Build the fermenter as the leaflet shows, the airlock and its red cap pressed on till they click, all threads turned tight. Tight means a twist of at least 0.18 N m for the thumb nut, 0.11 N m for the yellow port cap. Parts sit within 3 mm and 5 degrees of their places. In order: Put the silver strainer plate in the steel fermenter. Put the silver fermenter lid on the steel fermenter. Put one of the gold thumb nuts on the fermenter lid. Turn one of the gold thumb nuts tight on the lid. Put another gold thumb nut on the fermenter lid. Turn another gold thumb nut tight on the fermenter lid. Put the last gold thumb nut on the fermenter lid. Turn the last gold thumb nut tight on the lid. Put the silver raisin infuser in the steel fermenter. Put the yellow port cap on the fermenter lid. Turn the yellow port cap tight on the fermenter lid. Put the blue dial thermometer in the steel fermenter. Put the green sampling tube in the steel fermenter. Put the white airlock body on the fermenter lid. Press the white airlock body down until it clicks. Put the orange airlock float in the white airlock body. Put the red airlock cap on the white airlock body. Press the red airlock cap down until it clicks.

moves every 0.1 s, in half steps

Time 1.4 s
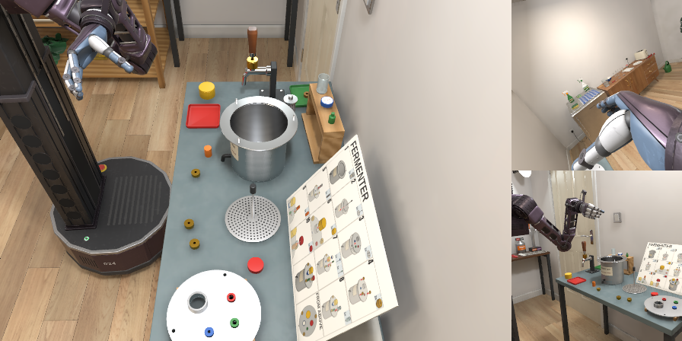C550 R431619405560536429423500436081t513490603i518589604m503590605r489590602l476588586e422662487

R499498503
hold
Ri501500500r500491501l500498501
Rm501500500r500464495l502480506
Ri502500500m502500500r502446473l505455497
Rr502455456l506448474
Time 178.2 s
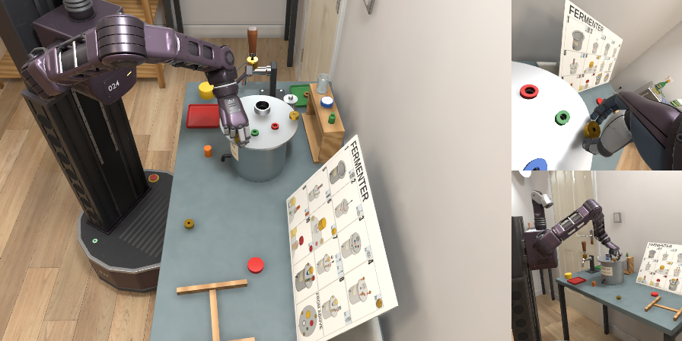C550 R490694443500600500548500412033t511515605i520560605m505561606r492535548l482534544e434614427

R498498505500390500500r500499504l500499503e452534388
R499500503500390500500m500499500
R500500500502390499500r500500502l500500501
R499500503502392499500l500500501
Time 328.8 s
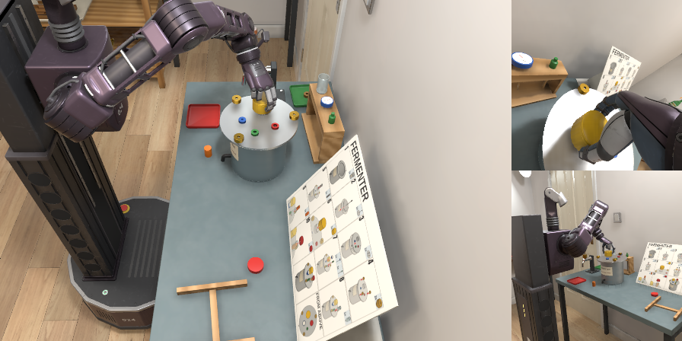C550 R505690475500600500555500416052t511505604i520570605m504570606r492534548l482534543e462615442

R498500501501410502500t501493500i500510500m500510500r500500503l500499503
R500500500503386501500t501496500i500507500m501507500e513494398
R496500502502380499500t502499500i500503500m501503500r500501504l500499505e514508387
R495500503500380500500r500501504e525542372
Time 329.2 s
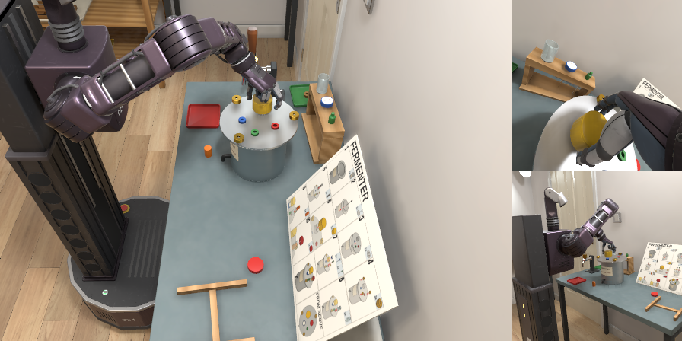C550 R505690475499600500596501473068t512499604i520579605m505579606r492534551l482533547e466615423

R497500504500380500500i500499500r500500503
R500500500500382500500r500499502
R498500501502384499500r500500502l501500501
R498500501503392501500
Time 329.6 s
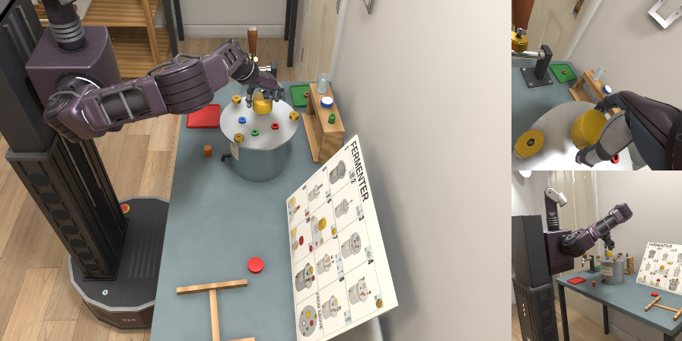C550 R505690475500600499586501550066t513500604i520579605m505579606r492534555l482533549e468623402

R501500502503402501500r500500501
R502500504502424499500e511560463
R500498504502456499500
hold
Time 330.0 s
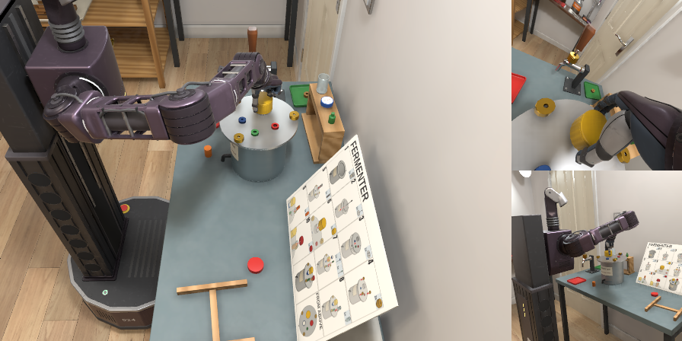C550 R505690475500600500549500587066t513500604i520578605m505579606r492534555l482533550e469633394

hold
hold
R498500501t500506500i500495500m500496500
R498500501498502501500m500495500
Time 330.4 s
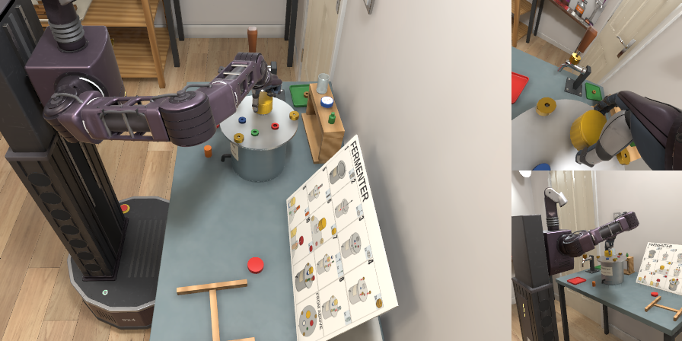C550 R505690475500600500549500587065t513500604i520578605m505578606r492534555l482533550e469633394

R498500501t500506500
R499500503498504501500t500506500i500495500m500495500
R499500503499504498500t500505500i500495500m500495500
R498500501499504498500t500501500i500495500m500495500
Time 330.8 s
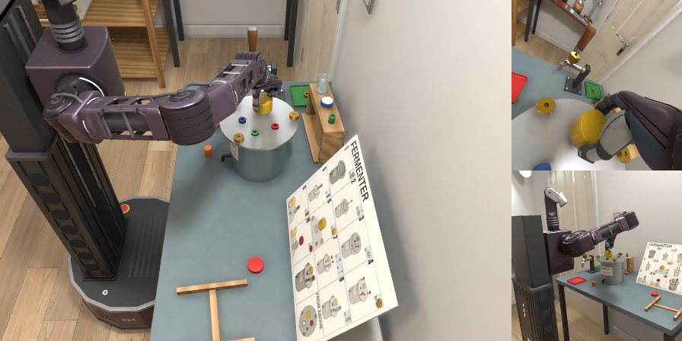C550 R505690475499600500550501586054t513506604i520572605m505573606r492534555l482533550e469632395

R498500501500506500500i500500499m500495500
R499500503500510500500t500501500i500499500m500499500
R499498503500518500500t500509500i500497500m500497499r500500499
R496498502500530500500t501517499i499493500m500494498r500500497l500500498
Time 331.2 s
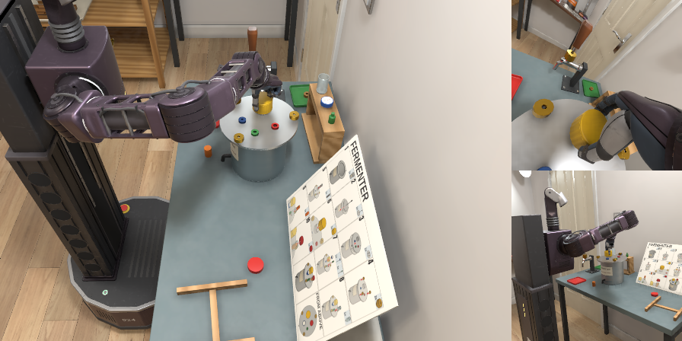C550 R505690475500600500556501583052t512506604i520571605m505570606r492534555l482533550e469631395

R496500502500556500500t502521498i499491500m500492498
R497500504500580500500e499470534
R499498503500598500500i499490499m500490498r500500498l501500498
R499498503499606498500t503519498r500500498
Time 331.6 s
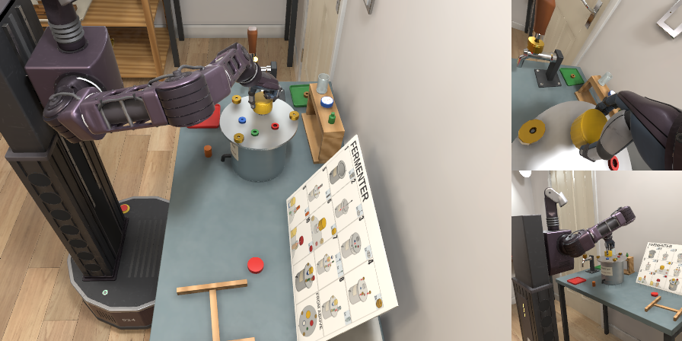C550 R505690475499600500584501554049t511508604i520570605m505570605r492534553l482533548e468625401

R499498503497612499500i499490499r500500498l501500498
R499498503497614499500t503520497r500500498l500500498e493456610
R499498503500616500500e478444629
R499498503499616498500r500500498l500500498e473456627
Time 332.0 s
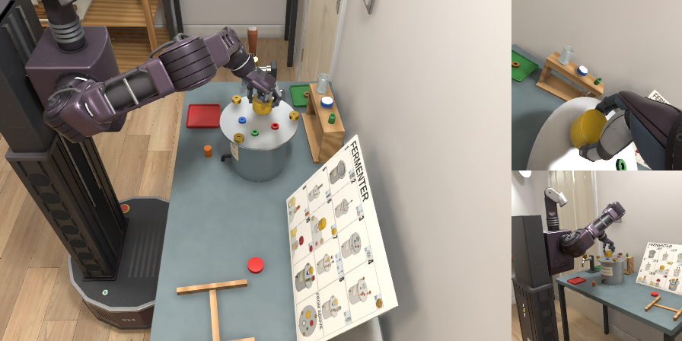C550 R505690475499600501596501474049t512507604i520569605m506569605r492533550l482533545e467618421

R499498503499616498500e482486613
R498498501498612501500e476494614
R499498503498584501500e473494591
R500496504500542500500t504521498m499492499r500501499l500501499
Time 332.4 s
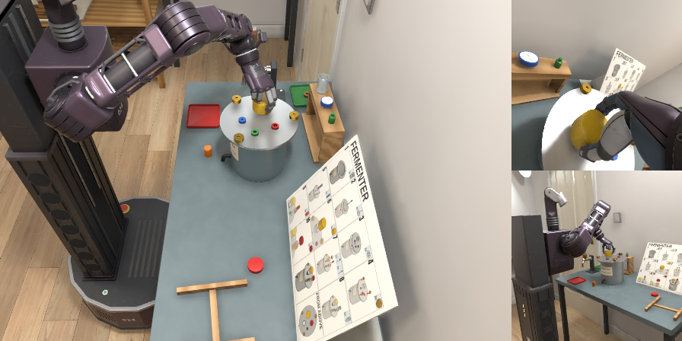C550 R505691475499600501560501420049t511507604i520569605m505568605r492533549l482533544e463615441

R501496502500512500500
hold
hold
R501498502500498500500t503514499i500494500m500495499
